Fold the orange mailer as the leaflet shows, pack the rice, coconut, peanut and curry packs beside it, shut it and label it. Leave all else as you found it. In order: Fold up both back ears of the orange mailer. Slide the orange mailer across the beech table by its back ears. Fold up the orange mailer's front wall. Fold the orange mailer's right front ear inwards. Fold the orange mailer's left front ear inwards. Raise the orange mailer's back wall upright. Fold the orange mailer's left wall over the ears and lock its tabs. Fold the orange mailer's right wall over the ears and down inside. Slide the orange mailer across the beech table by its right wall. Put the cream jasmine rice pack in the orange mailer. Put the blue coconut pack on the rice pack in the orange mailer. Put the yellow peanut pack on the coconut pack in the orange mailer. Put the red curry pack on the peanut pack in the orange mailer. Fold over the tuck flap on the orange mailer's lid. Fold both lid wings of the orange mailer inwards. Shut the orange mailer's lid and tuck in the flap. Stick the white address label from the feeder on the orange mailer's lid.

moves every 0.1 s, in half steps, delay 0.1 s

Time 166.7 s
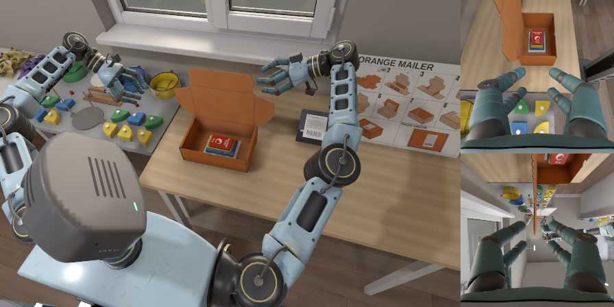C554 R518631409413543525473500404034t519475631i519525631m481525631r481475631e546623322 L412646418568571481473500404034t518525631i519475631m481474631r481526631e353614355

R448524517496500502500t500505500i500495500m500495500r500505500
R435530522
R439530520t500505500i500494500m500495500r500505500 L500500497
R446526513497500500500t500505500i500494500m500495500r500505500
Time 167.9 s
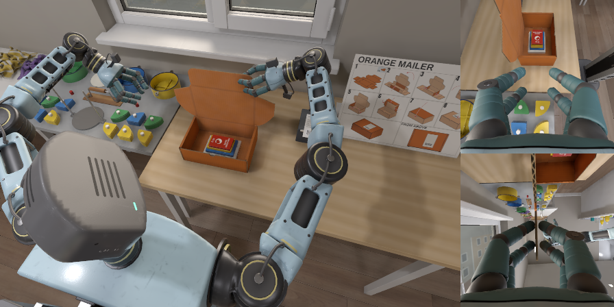C554 R503638414413543523473497404002t519490631i519509631m481511631r481489631e541627326 L412646418568571481473500404034t518525631i519475631m481474631r481526631e352615355

Rt500501500i500499500m500495500r500505500
R498500486512502497500t500505497i500492496m500493497r500507497
R492502467530502492500t500515492i500477487m500479488r500520488
R486504445549500487500t500524486i500465475m500468477r500532477
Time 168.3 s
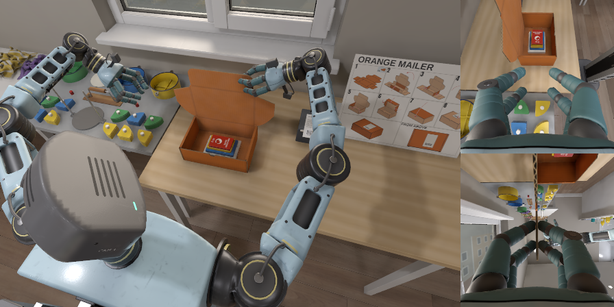C554 R503638413414543527472504404000t519493631i519507631m481507631r481493631e547629322 L412646418568571481473500404034t518525631i519475631m481474631r481526631e352615355

R483508428565500483500t500525484i500462471m500465474r500536473
R482514420574498480500i500463471m500466474r500535473
R482520420581498477500m500467475e576536389
R483524425584498477500
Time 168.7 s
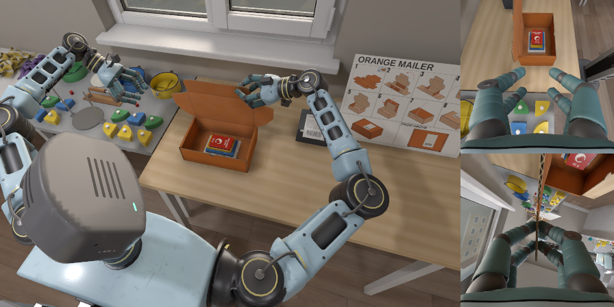C554 R499640401418538543475544414000t519494630i519506631m481505630r481493631e562635305 L412646418568571481473500404034t518525631i519475631m481474631r481526631e353615355

R485528432584498477500
R488532442584498477500
R490532453585498475500
R491534461585500475500
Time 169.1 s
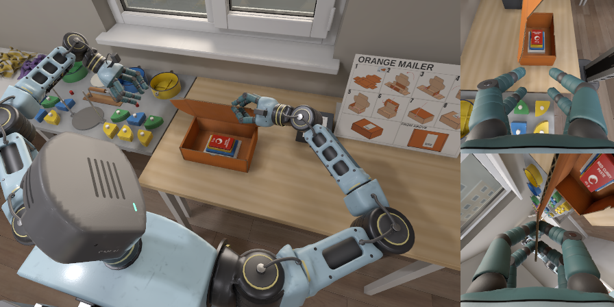C554 R497644393422526557482578440000t519494630i519507631m481505630r481493631e568640293 L412646418568571481473500404034t518525631i519475631m481474631r481526631e353615355

R493532472585500475500
R496532482586500476500
R499532492588498475500
R500534497586500476500
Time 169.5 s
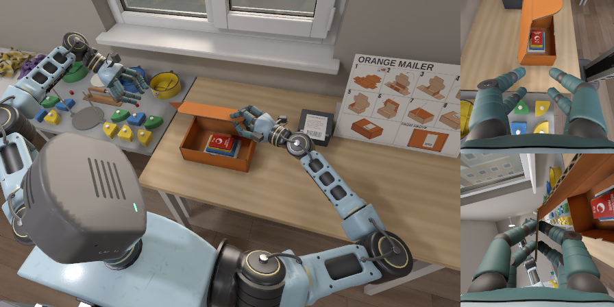C554 R496650389424505565497599490000t519494630i519507631m481505630r481493631e567655282 L412646418568571481473500404034t518525631i519475631m481474631r481526631e353615355

R503532502586500476500
R505532506586502476500
R507532510586502476500
R508530513585502478500t500523486m500468476
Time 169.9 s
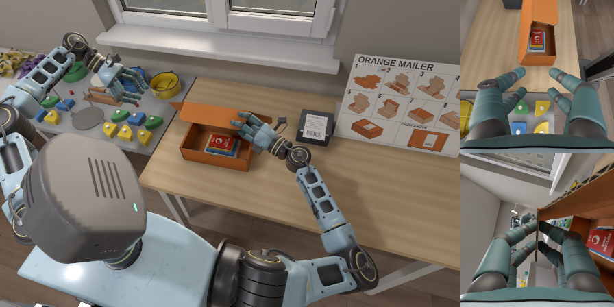C554 R496654389423486562510594533000t519494630i519507631m481505630r481493631e559670281 L412646418568571481473500404034t518525631i519475631m481474631r481526631e353615355

R507528515585502478500
R507524518583502478500e421548551
R504512515552502486500
R505496511508500499500
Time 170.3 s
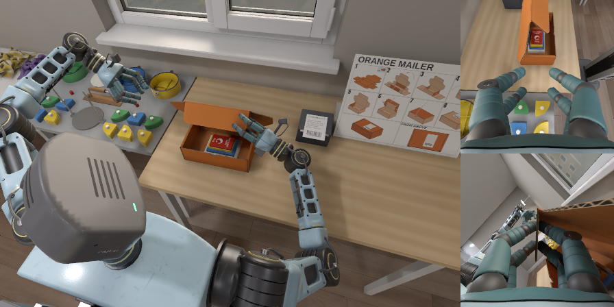C554 R497658392421468552520566572000t519494630i519506631m481505630r481493631e544685286 L412646418568571481473500404034t518525631i519475631m481474631r481526631e353615355

R501482506466500510500
R500474503438500517500i500463470r500536472
R502468501423500521500
R502464504419500523500
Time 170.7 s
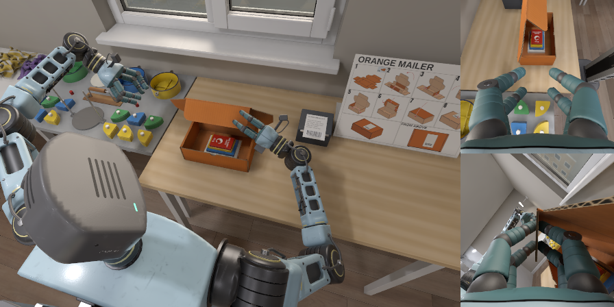C554 R497655394422477558515584553000t519494630i519506631m481505630r481493631e549680286 L412646418568571481473500404034t518525631i519475631m481474631r481526631e353615355

R502462507417500522500
R503462510419500523500
R506464512422502522500
R507466515426502520500
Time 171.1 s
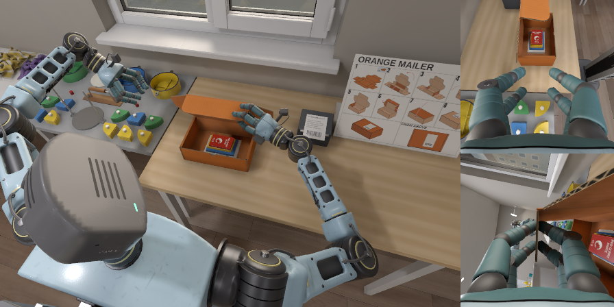C554 R498650396424496565502600508000t519494630i519506631m481505630r481493631e562663288 L412646418568571481473500404034t518525631i519475631m481474631r481526631e353615355

R508472513442502515500
R507482508463500510500
R505490504482500504500
hold
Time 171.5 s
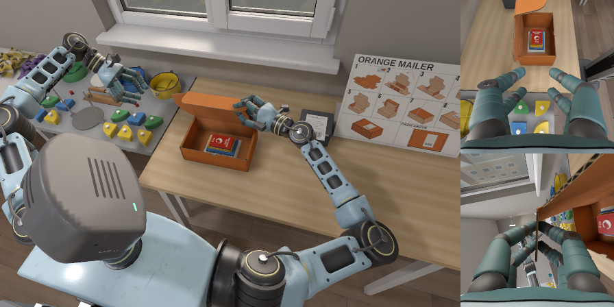C554 R498647398424508565495598482000t519494630i519506631m481505630r481493631e566653290 L412646418568571481473500404034t518525631i519475631m481474631r481526631e353615355

hold
R501498496500500500500
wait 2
R501496498496500502500t500514492i500475484m500479487r500524485
R503494500490500503500t500503499i500495498m500496498r500504498
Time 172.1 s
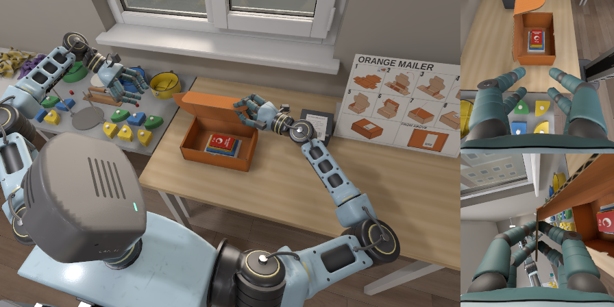C554 R499646398424509565494598480000t519494630i519506631m481505630r481493631e566652291 L412646418568571481473500404034t518525631i519475631m481474631r481526631e353615355

R502492501488500503500t500498500i500502500m500502500r500498500
R503492500488500503500t500496500i500504500m500503500r500496500
R515492489490500503500t500492500i500509500m500508500r500493500
R532492474492500501500t500482500i500519499m500519500r500482499
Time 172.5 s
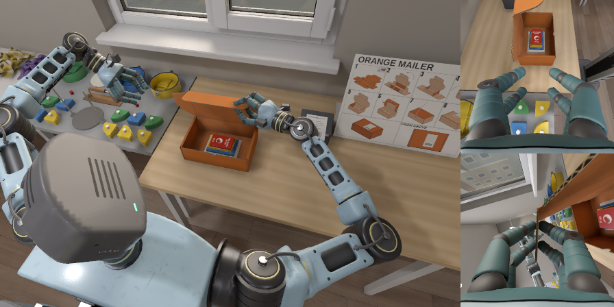C554 R499645399424512564492596473003t519491630i519510631m481508630r481489631e566649291 L412646418568571481473500404034t518525631i519475631m481474631r481526631e353615355

R556488454t500485501i500516500m500516501r500485500
R572486441501498498500i500510499r500490500
R577490452516486485500i500503500
R571498470534472468500m500502500e501502491
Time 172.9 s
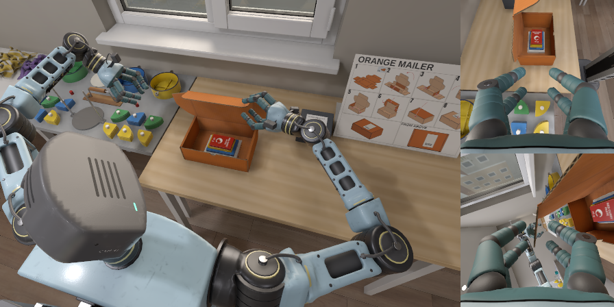C554 R509644391424513564493595471034t519475631i519525631m481524631r481475631e570647282 L412646418568571481473500404034t518525631i519475631m481474631r481526631e353615355

R566506494551458450500e489510532
R561508508564450440500e480512562
R558510512570446435500e474506580
R557510514571444433500e469494586
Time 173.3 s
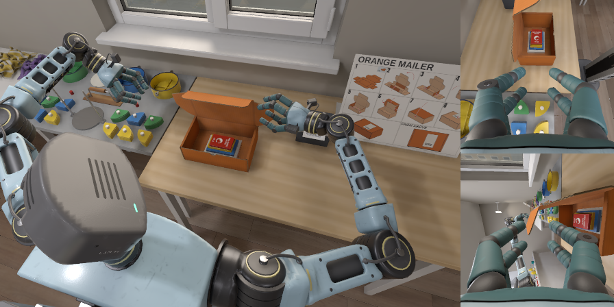C554 R518645390416519552519598496035t519475631i519526631m481525631r481475631e568648286 L412646418568571481473500404034t518525631i519475631m481474631r481526631e353615355

R551512515571444433500e468478588 L507500500
R543510516569444432500 L515502506503502500500
R530510520571444430500 L533508516507502498500e525514520
R521510523571444430500 L547512527510500497500e533522526
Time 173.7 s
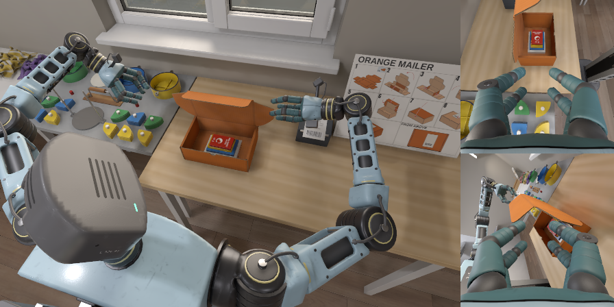C554 R528647392413534534547576545034t519475631i519525631m481526631r481475631e564646299 L414646419568571481473501404034t518525631i519475631m481474631r481526631e354615356

R514510525571444430500 L556516531511500495500e538530530
R511510525571444430500 L560516534512500497500e544530532
R511510523568446433500 L558516532512500497500e543530526
R509508519561452440500 L553514529511498498500e543530526
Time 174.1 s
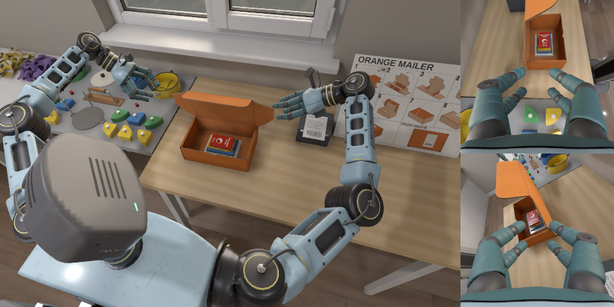C554 R531650397423559525545522587035t519475631i519525631m481525631r481475631e558638311 L424649425569571485472507404034t518525631i519475631m481474631r481526631e361620361

R508506513545464456500 L539510521508498496500
R504502508528478471500 L523506512
L510502503504500498500
hold
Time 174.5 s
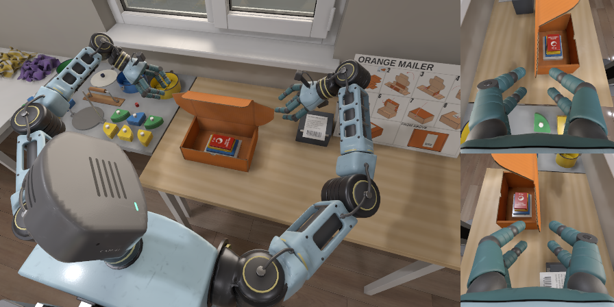C554 R533651399433569527529491595035t519475631i519525631m481525631r481475631e557636312 L430651429570570488473511404034t518525631i519475631m481474631r481526631e365623363

L500498497
hold
hold
hold
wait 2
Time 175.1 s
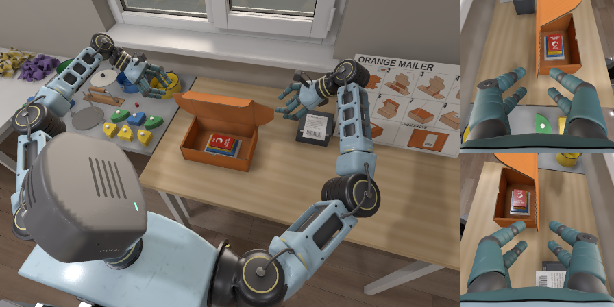C554 R533651400434570528527488595035t519475631i519525631m481525631r481475631e557636312 L430651429570570489473513405034t518525631i519475631m481474631r481526631e365623364

R498500499
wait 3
R479520502506500499500 L520520490506500499500
R460540508510500497500t500505500i500495500m500495500r500505500 L542542483508500499500t500495500i500506500m500505500r500496500
R450552511512500497500 L553554482510500497500
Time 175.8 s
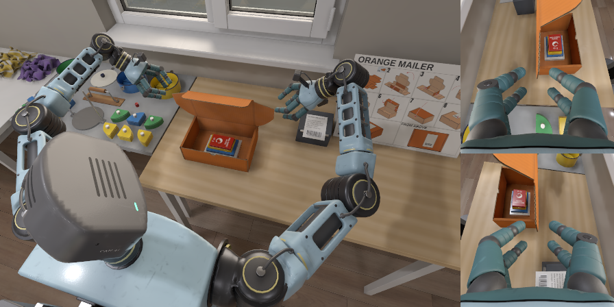C554 R532652400435570528527487595035t519475631i519525631m481525631r481475631e557637312 L431652429571570490473513405034t518525631i519475631m481474631r481526631e364623363

R452550512t500505500i500495500m500495500 L552550483510500497500t500495500i500506500m500505500
R459544512506500499500t500506500i500495500m500495500r500505500 L544544487t500495500i500506500m500505500r500496501
R465536511t500505500i500495500m500495500r500504500 L536536492t500495500i500506500m500505500r500496501
R477522508t500506500i500495500m500495500r500504500 L524522495t500495500i500506500m500505500r500496500
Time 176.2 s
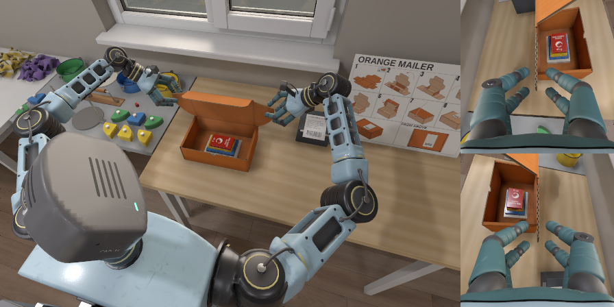C554 R524661403436570532527482595023t519481631i519520631m481520631r481480631e557642311 L440660427571570493473518406022t518520631i519481631m481480631r481522631e363627363

R489512502t500506500i500495500m500495500r500504500 Lt500495500i500506500m500505500r500494500
Rt500506500i500495500m500495500r500504500 Lt500495500i500506500m500505500r500494500
Rt500506500i500495500m500495500r500504500 L501500496t500495500i500506500m500505500r500495500
Rt500506500i500495500m500495500r500504500 Lt500495500i500506500m500505500r500495500
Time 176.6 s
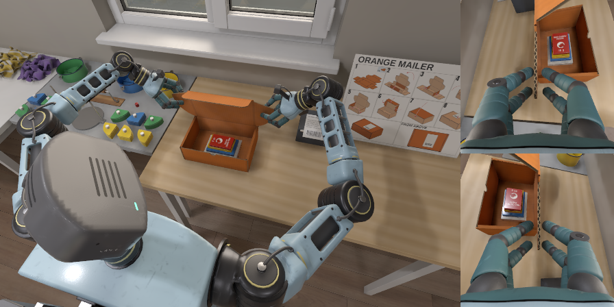C554 R522664404436570532527482594009t519489631i519514631m481514631r481485631e556644311 L443663426571570493473519406007t518513631i519489631m481486631r481515631e364628364

Rt500506500i500495500m500495500r500504500 Lt500495500i500501500m500505500r500494500
Ri500495500m500495500r500504500 Lt500495500m500505500
Rt500501499i500495500m500495500r500504500 Lt500495500m500505500r500495500
R498500496499510502500i500500499m500500499r500504500 L499500494498488499500t500501500m500505500r500494500
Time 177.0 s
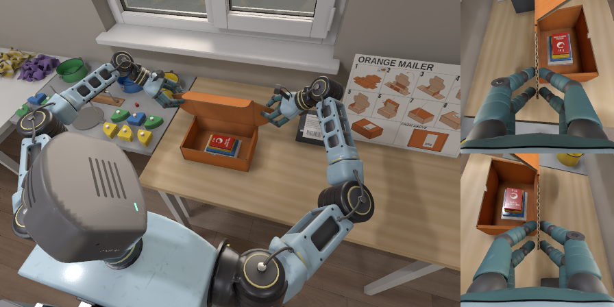C554 R522664404436570532527481594000t519493632i519510632m481509632r481489631e556644311 L443663426571570493473519406001t518507631i519490632m481491631r481510631e364628364

R495500489498530506500i500500499r500504500 L498500489495470496500t500495498i500510496m500508497r500492497
R491500481496546509500t500506498i500491497m500492497r500506498 L499502482491452496500t500485492i500525487m500522487r500479488
R488500479495556511500t500516493i500476488m500475488r500520489 L499502474488444493500t500476485i500535476m500534475r500468476
R485500479493560512500t500524486i500465477m500463476r500530478 L500500473488440493500t500474483i500536473m500537471r500466473
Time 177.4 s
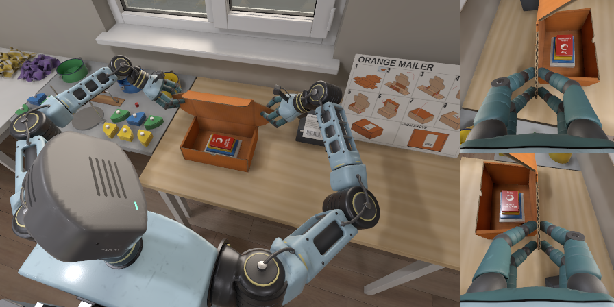C554 R521664403440568542544484588000t519493631i519508631m481509631r481494631e561646304 L442664425573569504491516402000t518506631i519493631m481493631r481506631e356627359

R483500480493560512500t500527483i500464473m500461471r500533474 L502500474490440493500r500467474
R481500479495562511500m500463471 L506500472492438494500t500476484
R478500479497562510500r500532475 L508500471493438492500r500468475
R475502480500562510500 L511502471496438492500
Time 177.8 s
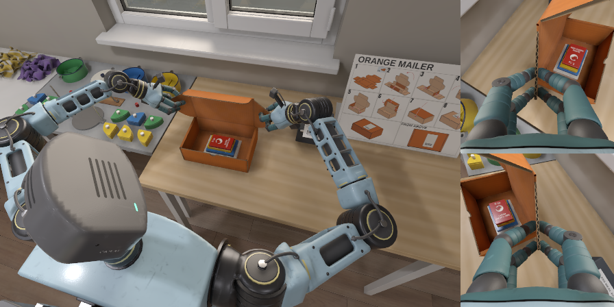C554 R519664400455567559573490567000t519494631i519506631m481507631r481495630e566646295 L443664421569567527527510404000t518506630i519493631m481493631r481505630e348624354

R471502482501562508500 L514502471496438492500e494464488
R470502483501562508500 L517502470499438492500e504472498
R469500488501562508500 L520502473499438492500e516478509
R469500492501562508500 L522500474499438492500
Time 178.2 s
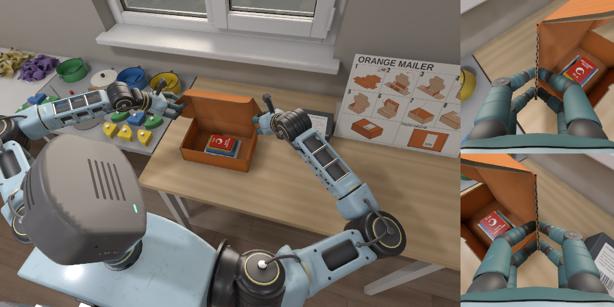C554 R515665397476565572593493537000t519494631i519506631m481507631r481495630e566646294 L445664417558565549559507420000t518505630i519493631m481493631r481505630e347620352

R469500495502562507500 L524500478499438492500
R468500496504562508500 L525500479500438493500
R468500496505564506500 L529500481501438491500
R468502496508562506500 L529502481504438491500
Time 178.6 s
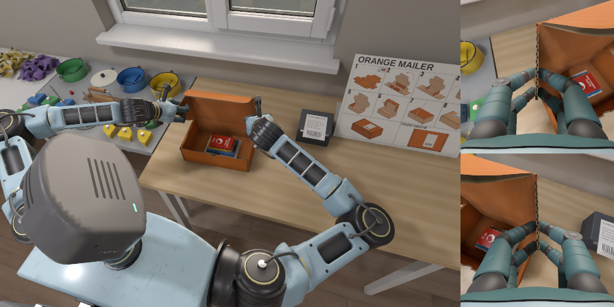C554 R510665396501563578600496502000t519494631i519506631m481507631r481495630e561649302 L448665414540564566584503446000t518505630i519493631m481493631r481505630e355618358

R466506495512562507500 L528504478510438490500e589494545
R471510489520550503500 L520510475518450489500e576498535
R476516482528530498500e482496524 L510516475527470487500
R478520476532510494500e512438511 L500522473533488489500
